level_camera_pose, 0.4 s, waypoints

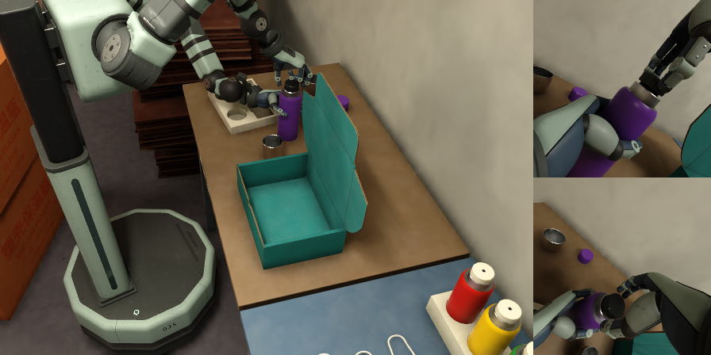R 72 740 1107, 0 100 0, 100 0 4, 51, tips 13 8 104, 20 71 106, 5 71 105, -8 34 55. L 81 827 1095, 54 8 -84, -84 1 -54, 42, tips 13 -12 104, 18 -67 104, 3 -67 104, -11 -69 102. Base. Camera 1673, 1 71 71, 100 -1 0
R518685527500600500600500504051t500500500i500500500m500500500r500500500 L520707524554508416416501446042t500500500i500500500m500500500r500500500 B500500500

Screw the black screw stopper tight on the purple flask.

R518685527500600500565500576051 L520707524554508416416501446027t503462488i499522496m500512497r500508499
